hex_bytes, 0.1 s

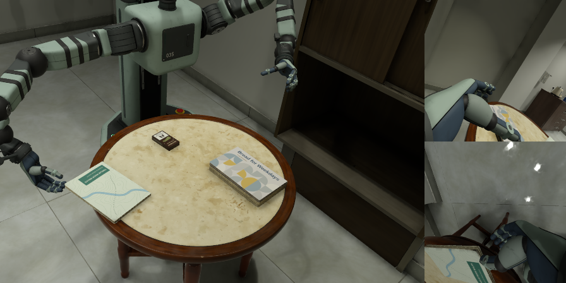R -352 795 792, 97 10 -22, -10 99 2, 35, tips 13 16 104, 18 63 105, 3 63 106, -11 64 102. L 263 583 1113, -69 13 -71, -71 7 70, 81, tips 13 10 103, 18 -89 104, 3 -89 105, -11 -90 102. Camera 1340, 6 61 79, 100 -10 0

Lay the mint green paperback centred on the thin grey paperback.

7FE7F98628007E38019E47FF82E8037FF7C97FD8007CE7FF8027DF801800800800800800800000800800800800800800800800800800800800
